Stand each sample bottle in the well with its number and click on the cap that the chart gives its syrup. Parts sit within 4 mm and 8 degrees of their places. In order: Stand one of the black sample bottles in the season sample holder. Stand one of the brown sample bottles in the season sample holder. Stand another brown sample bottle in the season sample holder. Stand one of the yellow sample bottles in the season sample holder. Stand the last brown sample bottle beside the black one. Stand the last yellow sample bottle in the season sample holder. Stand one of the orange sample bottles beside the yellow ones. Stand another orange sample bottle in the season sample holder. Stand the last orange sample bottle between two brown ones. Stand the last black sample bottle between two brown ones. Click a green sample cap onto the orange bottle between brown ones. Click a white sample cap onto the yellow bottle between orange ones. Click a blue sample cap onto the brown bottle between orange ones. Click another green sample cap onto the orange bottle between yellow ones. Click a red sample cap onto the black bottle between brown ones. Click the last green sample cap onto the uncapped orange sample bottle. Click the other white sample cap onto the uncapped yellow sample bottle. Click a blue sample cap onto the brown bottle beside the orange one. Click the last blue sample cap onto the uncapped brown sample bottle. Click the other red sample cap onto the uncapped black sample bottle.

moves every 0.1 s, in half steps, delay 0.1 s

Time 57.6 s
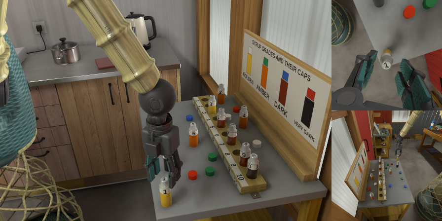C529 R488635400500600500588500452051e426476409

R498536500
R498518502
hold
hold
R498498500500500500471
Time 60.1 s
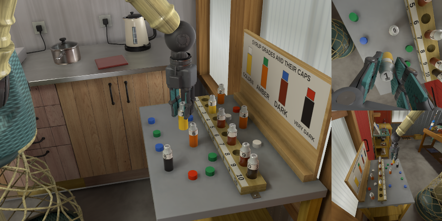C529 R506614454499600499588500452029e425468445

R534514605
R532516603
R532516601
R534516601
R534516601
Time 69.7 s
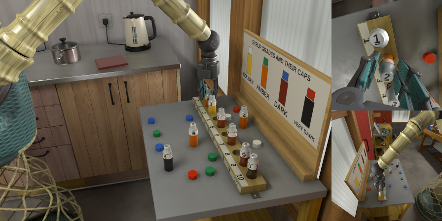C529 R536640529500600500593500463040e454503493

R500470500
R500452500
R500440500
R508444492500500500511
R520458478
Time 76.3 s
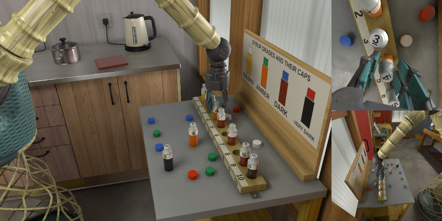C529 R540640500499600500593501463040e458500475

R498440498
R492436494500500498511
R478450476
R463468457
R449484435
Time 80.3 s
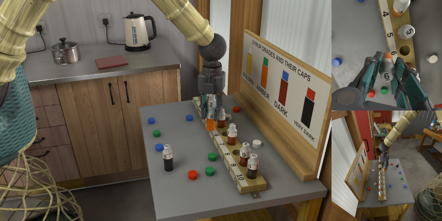C529 R533627471499600500593501463028e449486455

R548518505e532534505
R526528504e526526506
R510526502e518518504
R500514502e508510502
Re502504500
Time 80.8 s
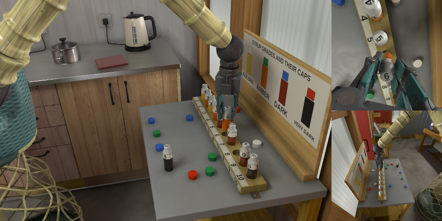C529 R545631472500600500593500463028e456494456

hold
hold
R498510500
R498520498
R500526498
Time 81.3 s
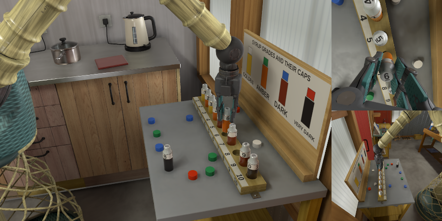C529 R544633472500600500593500463028e457495456

R500526500
R498524500
R498520500
R498510500
R500502500
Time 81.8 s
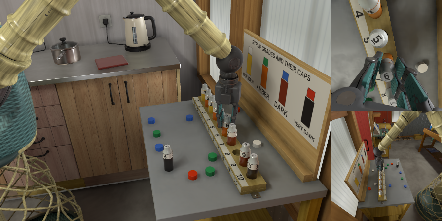C529 R544640472500600500593500463028e460499456

hold
hold
R500502500500500500511
hold
hold
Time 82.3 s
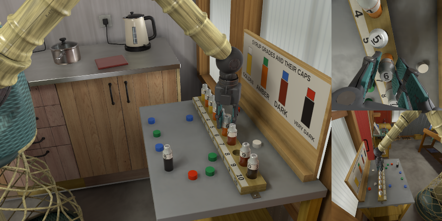C529 R544640472500600500593500463039e460499456

hold
R498486502
R498466502
R498448500
R496438498
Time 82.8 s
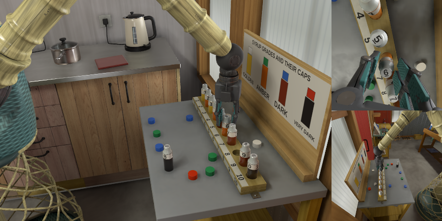C529 R544636472500600500593500463040e459497456

R484444492500500500511
R464460479
R443474463
R425482451e454454473
R413488445e449452471
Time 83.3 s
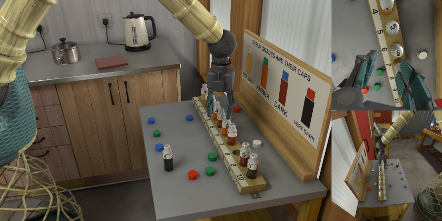C529 R533625464500600500593500463051e447484450

R409492444
R409496444
R411500442
R411502442
R411504444
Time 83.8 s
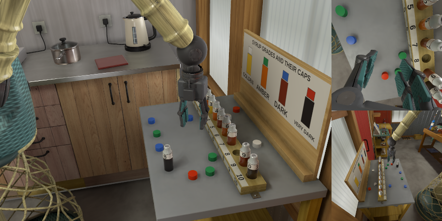C529 R509624449500600500593500463051e433474439

R417506447
R427510453
R445514465
R468518481
R484514490
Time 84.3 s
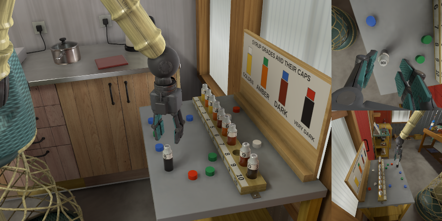C529 R492627438500600500593500463051e426470432

hold
R498500500
hold
hold
R500520502
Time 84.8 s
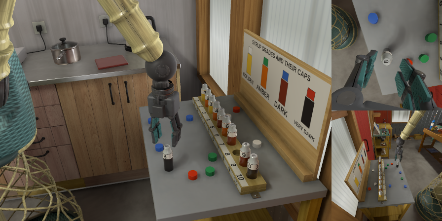C529 R491628437500600500593500463051e426470432

R498540502
R498554500
R500556500
R500548500
R498532500
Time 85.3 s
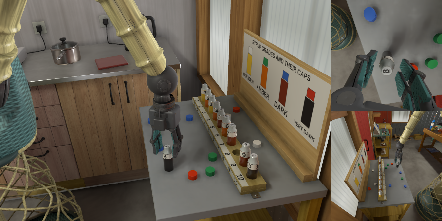C529 R491640437499600500593501463051e435475433

R498516502
hold
hold
R500498500500500500471
hold
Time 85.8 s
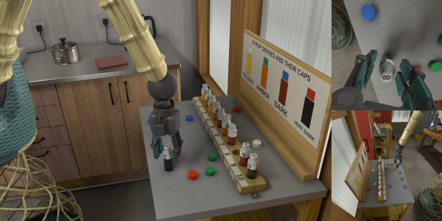C529 R491643438500600500593500463051e439478433

hold
R498500500
R500496500
R502480500
R510460502
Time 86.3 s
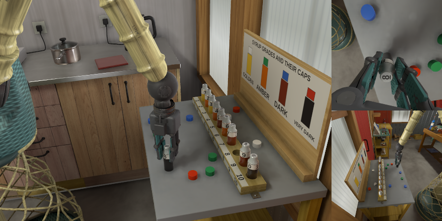C529 R491643437500600500593500463029e438478433

R532442505500500500490e470478507
R554438509e480486508
R580448513
R598464510
R606478510
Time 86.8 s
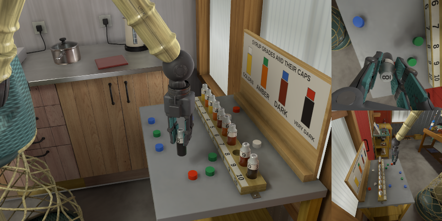C529 R505629439499600500593501463029e434475434

R608486514
R608492514
R608496514
R604498512
R596502512
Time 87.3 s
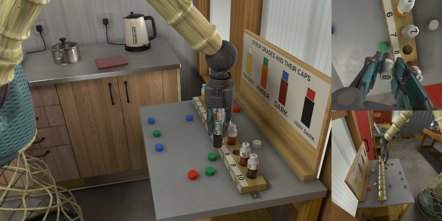C529 R534626443499600500593501463029e447485435

R570510509
R544518505
R518524504
R504526502
R496518500
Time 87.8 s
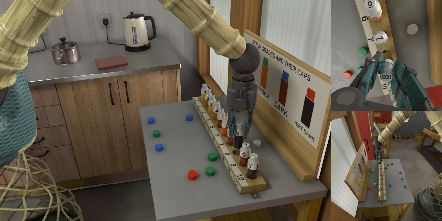C529 R549631444499600500593501463029e457495437

R498504500
hold
hold
R498508502
R498520500
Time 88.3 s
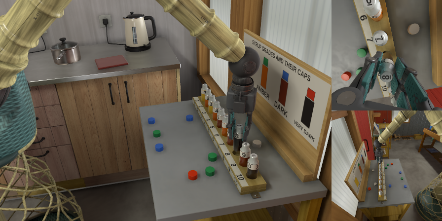C529 R549632444500600500593500463029e458496437

R498526500
R498526500
R498522500
R498518500
R498510502
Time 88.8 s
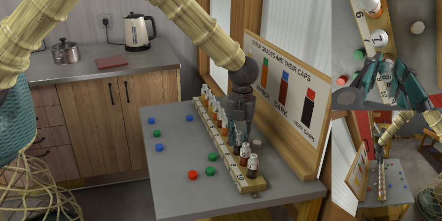C529 R548639444499600500593500463029e461500437

hold
hold
hold
R500500500500500500511
hold
hold
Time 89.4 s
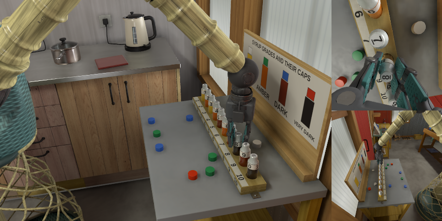C529 R548640444500600500593500463030e462500437

hold
R498486502
R498466502
R496442500
R492424496500502500500e464458505
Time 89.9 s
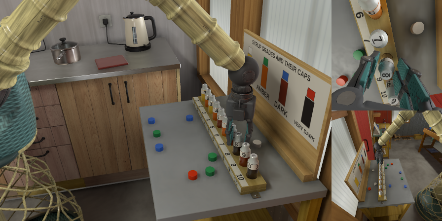C529 R548637444500600500593500463040e460499437

R480430490500508500510e460456505
R470452485500514500500
R456484473500520500500
R439516463500528500500
R429542457498532502500
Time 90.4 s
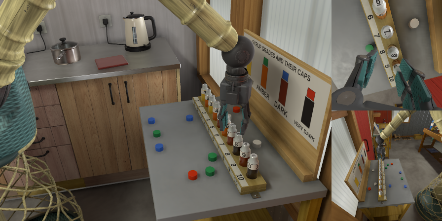C529 R542624440500600500589500454050e451488437

R427558459498532502500
R437566465500528500500
R456568473500520500500
R472560482500512500500
R486546494498506500500
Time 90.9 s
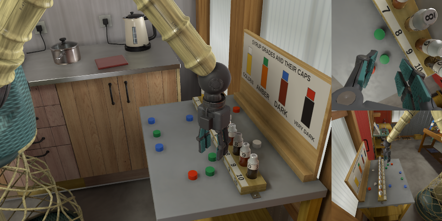C529 R525639430500600500574500433050e450488435

R496526500
hold
hold
R498498500
hold
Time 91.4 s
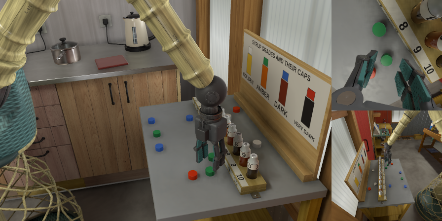C529 R524646429500600500572500431050e453491436

R500506502
R498518502
R498528500
R500532500
R500530500
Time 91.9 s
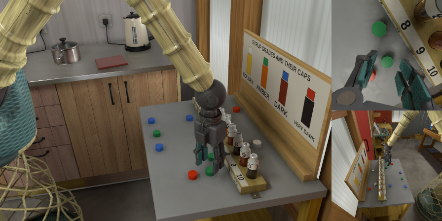C529 R524650429500600499572500431050e456495436

R498524500
R498516502
hold
hold
R500498500500500500460
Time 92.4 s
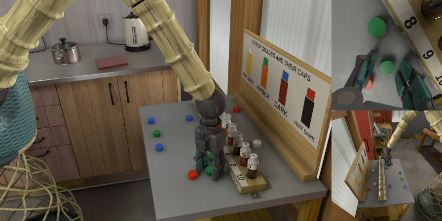C529 R524655429500600500572500431050e458497435

R500498500500500500460
R498498500500500500460
R498500500500500500473
R500496502
R500478502
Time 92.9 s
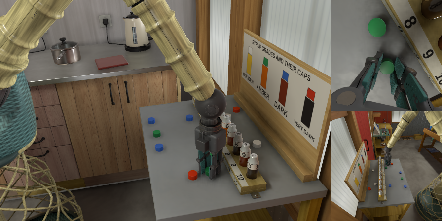C529 R523655429500600500572500431027e458497435

R502456506500502500500
R504428514500506500500
R508410524500510500500
R519406544500518500500
R529418560500526502500e473470568
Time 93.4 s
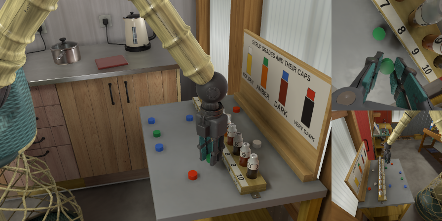C529 R525641432500600500569500428027e451489438

R535438573500532502500
R539456581500534500500
R539470583500536500500
R539478585500536500500
R539484585500536500500
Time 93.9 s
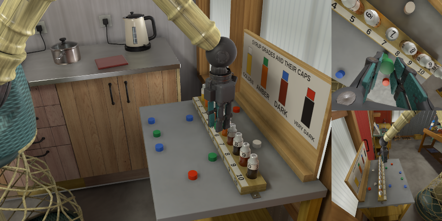C529 R534625451500600500545500411027e447485459

R539486581500536500500
R533490569500530498500
R525498554500522498500
R512510528502514500500
R504520510502506500500
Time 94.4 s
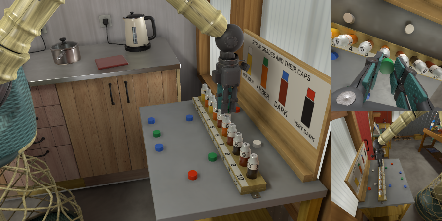C529 R544622472500600499516499401027e450492478

R500516500
hold
hold
hold
R500500500
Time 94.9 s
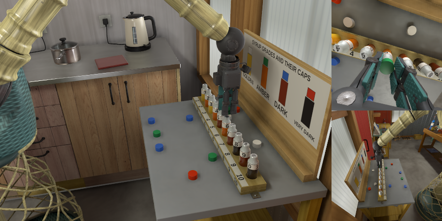C529 R544625472500600500515500401027e451493478

hold
R500502500
hold
hold
hold
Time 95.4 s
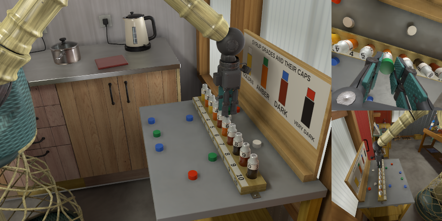C529 R544625472500600500515500401027e451493478

R500508500
R498518500
R498524500
R500522500
hold
hold
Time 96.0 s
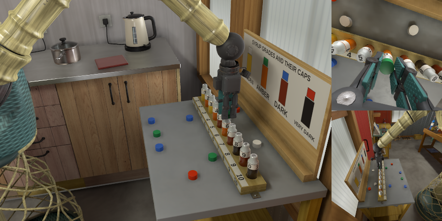C529 R544629472499600500515500401027e453495478

R500492500e494498508
R498480500
R498474502
R498478502
R500488500
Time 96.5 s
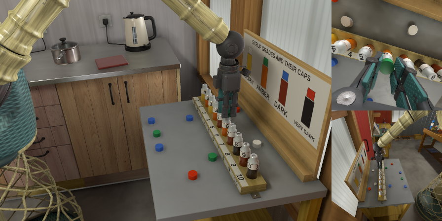C529 R544627472500600500515500401027e452494479

hold
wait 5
R498498502
hold
hold
hold
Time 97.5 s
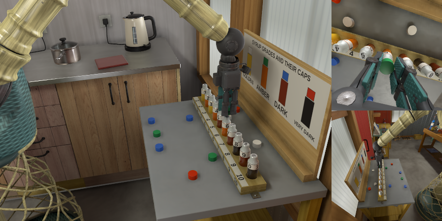C529 R544626472500600500515500401027e451494479

R500508500
R500518500
R500522500
R500520500
hold
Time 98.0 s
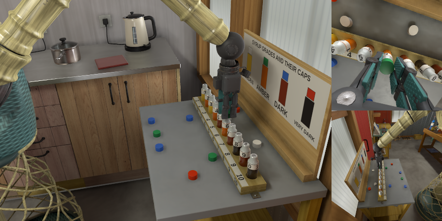C529 R544629472500600500515500401027e452495479

R498506500
hold
hold
R498510500
R498520500
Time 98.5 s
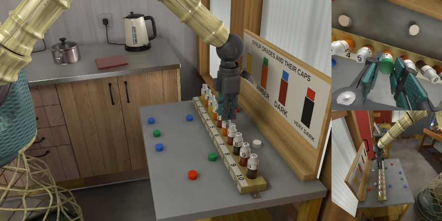C529 R544630472500600500515500401027e453496479

R500526500
R500528500
hold
R500528500
hold
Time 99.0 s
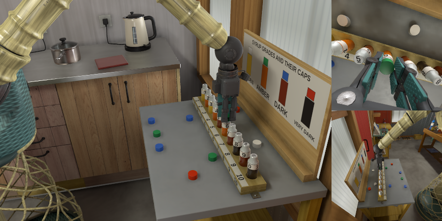C529 R544632472501600500515500401027e454497479

hold
R500508500
R500492500
R500488500
R498488500
hold
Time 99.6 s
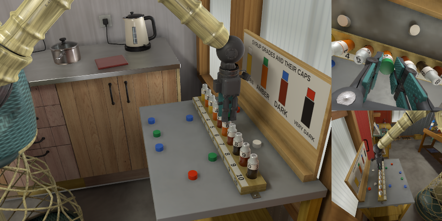C529 R544631472499600500515500401027e453496478

hold
hold
R500504500
R498508500
R498508502
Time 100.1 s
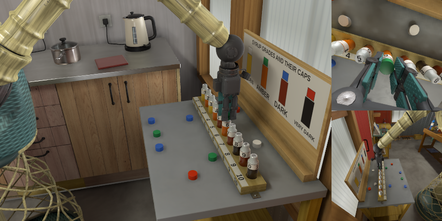C529 R544631472500600500515500401027e453496478

R498504500500500500513
hold
hold
R500500502
R500496502
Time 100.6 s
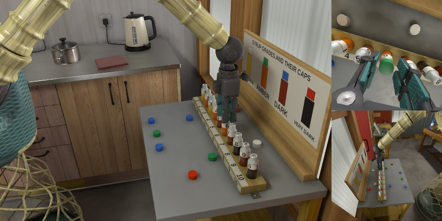C529 R544632472500600500515500401040e454496478

R500482502
R502468500500500500511
R512468494
R528476488
R554488479
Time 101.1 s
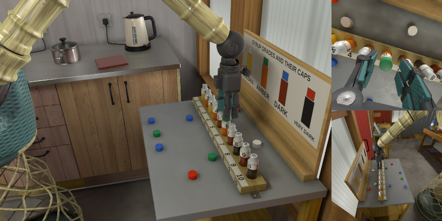C529 R545627472500600500515500401051e452495478

R572498471
R577512467
R572524471e548556485
R556542477
R542558483
